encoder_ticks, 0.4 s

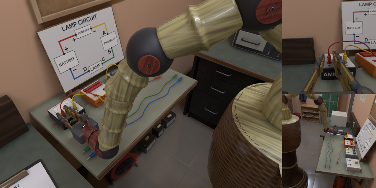R joints -35 60 51 55 -143 75 -9, 747 308 75, 100 -1 -6, -1 -100 1, 28. Torso joints 379. Base. Camera 112 548 710, 48 -57 -66, -76 -64 0
1649,2731,2623,2671,419,2903,1946,28,379,0,0,2048

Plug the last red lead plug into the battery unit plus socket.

1643,2720,2633,2683,423,2912,1952,28,379,0,0,2048
